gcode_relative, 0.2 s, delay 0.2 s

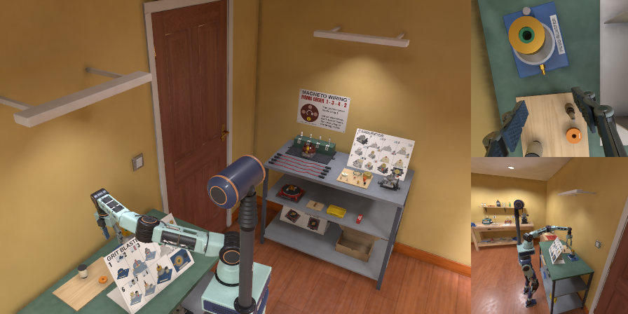R 706 -56 995, 0 -14 -99, -100 5 -1, 72. Base. Camera -415 1130 2307, 32 -82 -48, -93 -37 1

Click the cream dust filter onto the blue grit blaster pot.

G91 G1 X4.7 Y14.8 Z-4.1 A-1.3 B0.0 C8.1 S66.1
